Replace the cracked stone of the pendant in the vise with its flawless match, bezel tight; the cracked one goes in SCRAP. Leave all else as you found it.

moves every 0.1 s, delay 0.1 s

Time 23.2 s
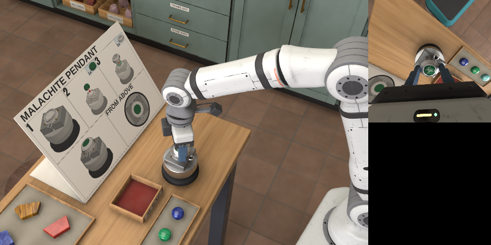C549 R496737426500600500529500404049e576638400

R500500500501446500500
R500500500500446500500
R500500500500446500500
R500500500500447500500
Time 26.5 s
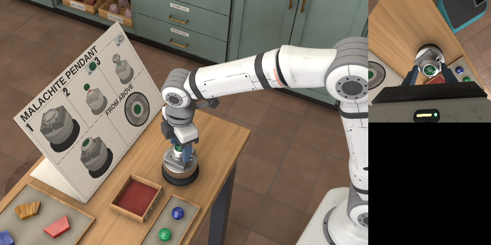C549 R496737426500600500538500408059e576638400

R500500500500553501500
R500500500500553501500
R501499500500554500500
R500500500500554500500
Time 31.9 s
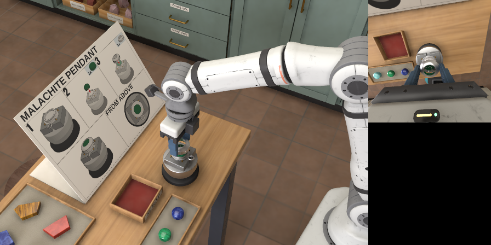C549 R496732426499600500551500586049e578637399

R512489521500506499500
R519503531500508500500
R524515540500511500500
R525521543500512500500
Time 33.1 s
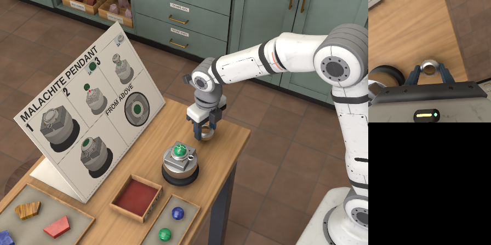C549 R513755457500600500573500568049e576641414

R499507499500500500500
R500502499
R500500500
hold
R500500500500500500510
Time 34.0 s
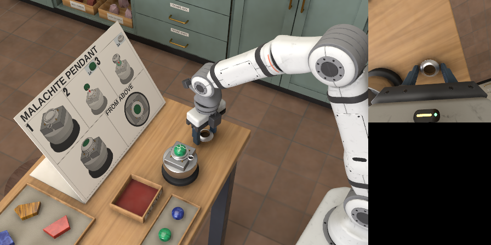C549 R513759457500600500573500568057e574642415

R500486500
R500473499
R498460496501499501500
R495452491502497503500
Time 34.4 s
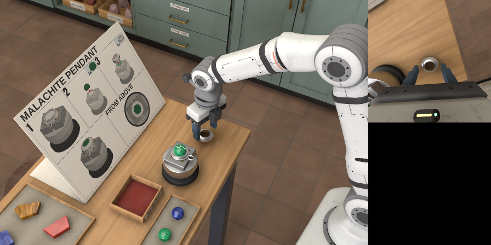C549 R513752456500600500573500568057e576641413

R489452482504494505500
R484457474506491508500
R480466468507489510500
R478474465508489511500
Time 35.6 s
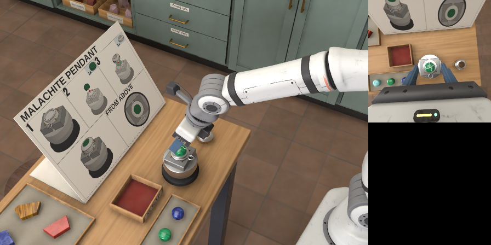C549 R495726427466592518547500588057e596632393

hold
hold
R500506500500500500482
R500511500
R500515500
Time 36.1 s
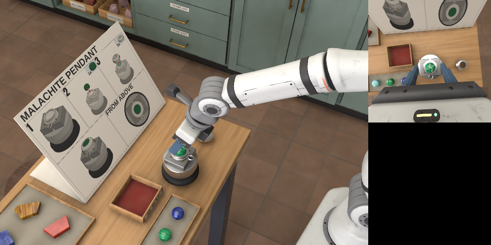C549 R495729426466592518546500589057e595632393

R499514500
R500513500
R500511500
R500507500
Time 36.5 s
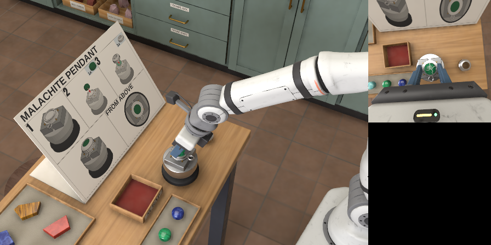C549 R495735427466592518546500589039e593633394

hold
hold
R500500500500499500484
hold
hold
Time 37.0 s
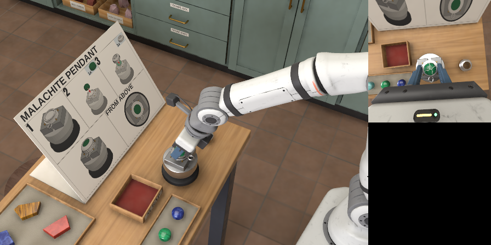C549 R495736427466592518546500589039e592633394

hold
hold
hold
R499499500
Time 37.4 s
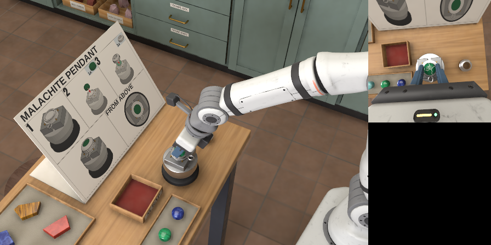C549 R495736427466592518546500589030e592633394

R499490500
R497481498500500500490
R492482492500498501500
R484492487500496500500
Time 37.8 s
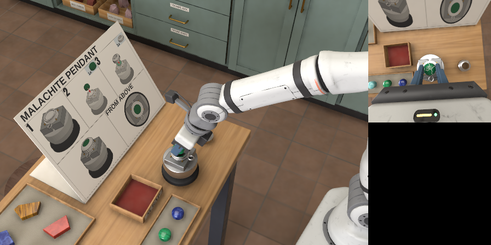C549 R494732426466592518546500589030e593633393

R473507479500494500500
R465519473500492500500
R462525469500491501500
R461526469500492501500
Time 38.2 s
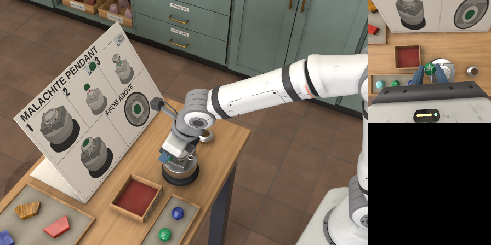C549 R484733418465592515539500592030e586635393

R462525470500493501500
R465525472500493501500
R476523481500495501500
R488520490
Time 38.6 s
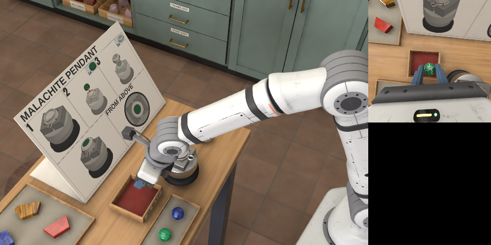C549 R469744406463592512528499596030e570640392

R496512496499499501500
hold
R500500500
hold
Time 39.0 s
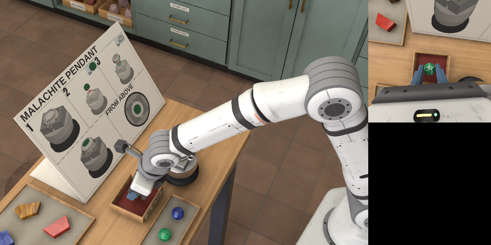C549 R466750403462592510526500597030e565643392

R500501500
R500505500
R500510500
R500512500
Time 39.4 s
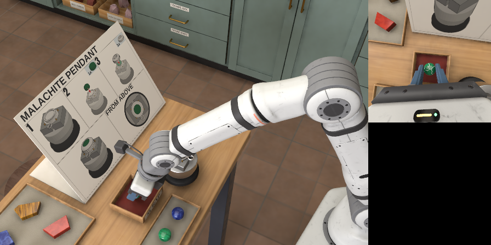C549 R466751403462592510526500596030e564643392

R500512500
R501512500
R501511500
R500506500
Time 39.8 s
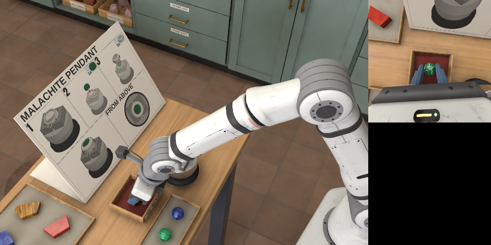C549 R466756403462592510526500597030e562644392

hold
hold
R500500500500500500516
hold
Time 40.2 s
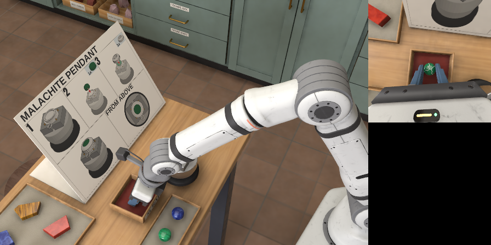C549 R466757403462592510526500597030e561645392

hold
R500500500
R500494500
R500483500
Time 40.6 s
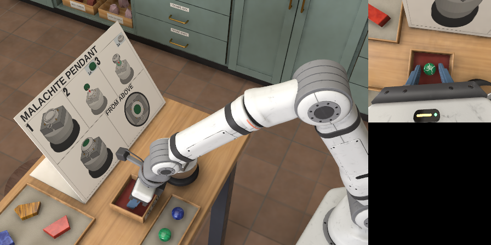C549 R466758403462592510526500596046e561645392

R502474498
R505473494500499500500
R510480486500497499500
R518490475500495499500
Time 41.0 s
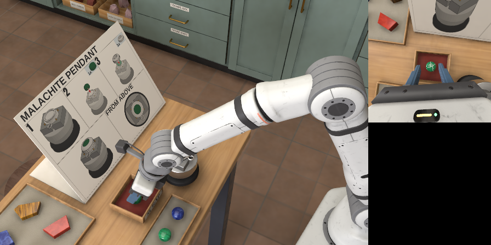C549 R467748401461592510525500597046e566642391

R525497466500493500500
R529499460500492500500
R529500460500492499500
R526502463500492499500
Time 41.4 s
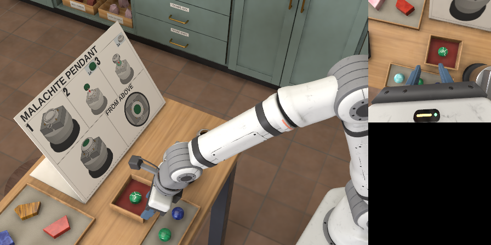C549 R477746387461592506516500599046e575638387

R520505472500493499500
R513509483
R506510492499498500500
hold
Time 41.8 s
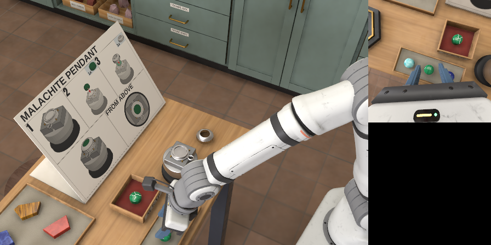C549 R485749377462592504508499600046e580636384

hold
hold
hold
R502508499
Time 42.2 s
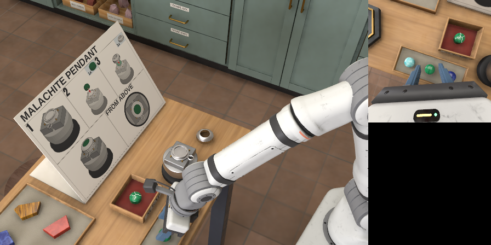C549 R485750377461592503507500600046e580636384

R504517499
R503520499
R501516500
R500509500
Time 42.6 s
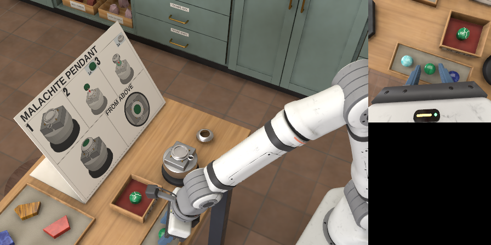C549 R486756377461592503507500600046e577637384

R500503500
hold
hold
R500500500500500500478
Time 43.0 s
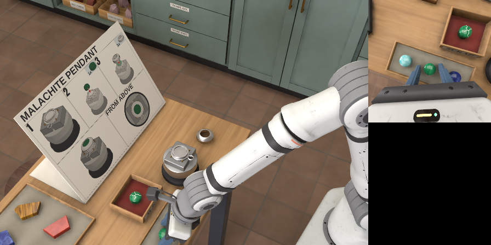C549 R486757377461592503507500600046e575638384

hold
hold
hold
hold
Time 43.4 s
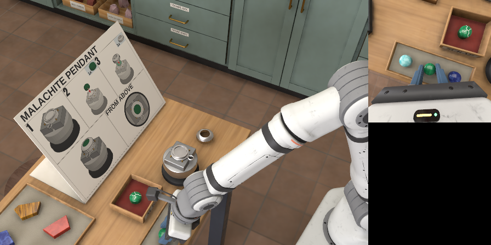C549 R486757377461592503507500600030e575638384

hold
R500498500
R500490500500500500490
R500480501
R501468505500501500500
R503460512500503500500
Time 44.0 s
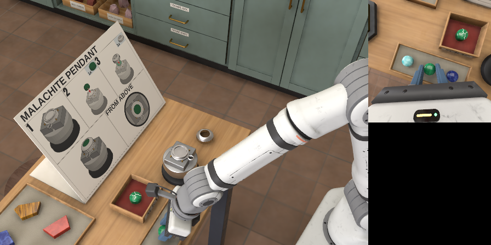C549 R486752377461592503507500600030e578637384

R505460524500506500500
R506465536500508500500
R508475545501510499500
R509481550501512499500
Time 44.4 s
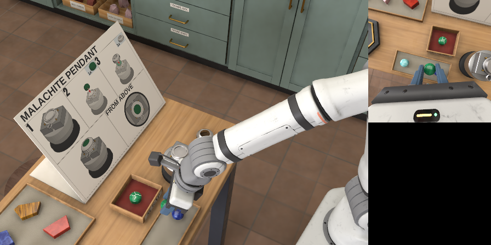C549 R488736388461592506516501599030e589634387

R509485552501512500500
R509486553500513500500
R509487553500513500500
R509488550501512500500
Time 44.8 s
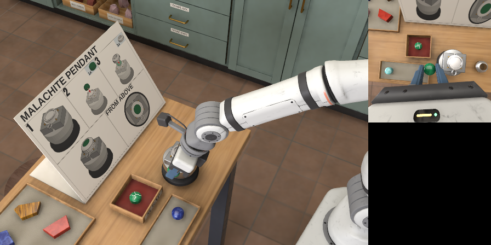C549 R491730410463592512533501594030e595632390

R508494542501510500500
R506500532501508500500
R503510519
R501516509500502500500
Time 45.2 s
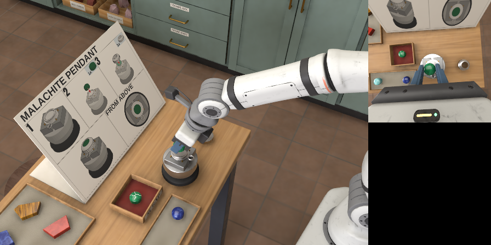C549 R494728426465592517545500589030e596632393

R500513502500501500500
hold
R501500500
hold
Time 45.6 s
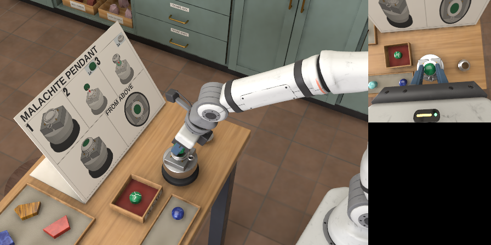C549 R494733427466592518546500589030e593633394

hold
R500503500
R501506499
R501507499
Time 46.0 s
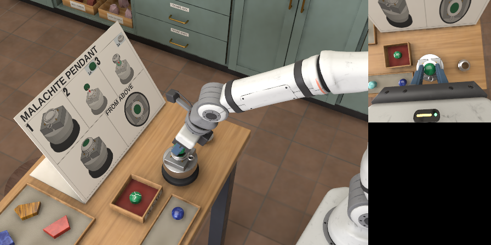C549 R494733427465592518546500589030e593633394

R501505500
R500504500
R500504500
hold
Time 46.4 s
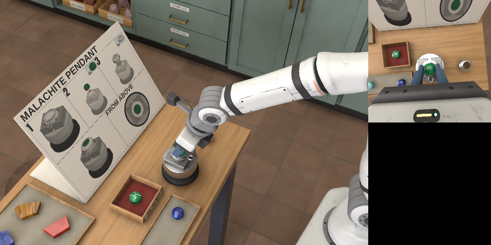C549 R495736427465592518546500589030e592633394

R500502500
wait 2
R500502500500500499536
hold
R500502500500500500500
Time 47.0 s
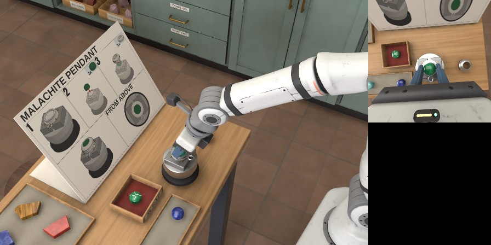C549 R495736427466592518546500589036e592633394

hold
hold
hold
hold
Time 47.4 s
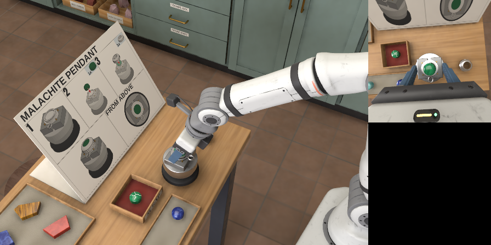C549 R495736427466592518546500589066e592633394

hold
R500492500
R500480500
R503474504499501499500
R507477511497503497500
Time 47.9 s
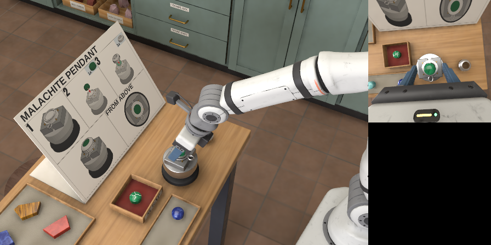C549 R495733427466592518546500589066e593633393

R512487520495506494500
R517499528494509491500
R521508534492511489500
R523512537491512489500
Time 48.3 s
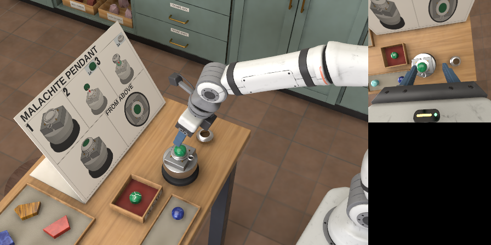C549 R499727434474596514553502585066e594633395

R524517537492512489500
R523523536492512489500
R520530531493511490500
R515538524495508492500
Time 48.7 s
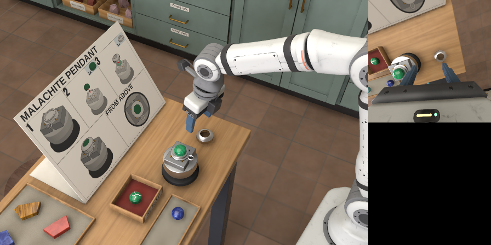C549 R509734449491599505567502574066e587635403

R510538515497505495500
R505533507
R502521503500501499500
R500509500
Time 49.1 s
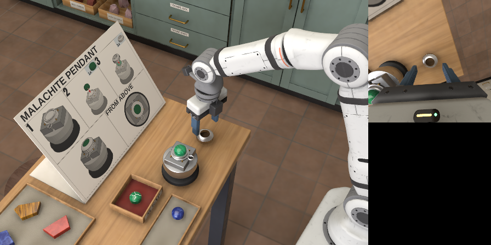C549 R513749457499600500573501568066e579640412

hold
hold
hold
R500506500
